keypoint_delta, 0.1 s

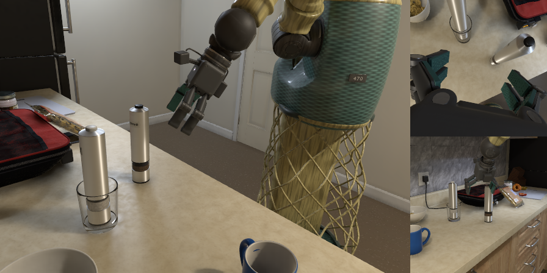R -51 234 657, -50 86 -10, -14 3 99, 112. Camera 434, 2 38 92, 100 -5 0

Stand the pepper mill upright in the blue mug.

R475483534510512511529510513
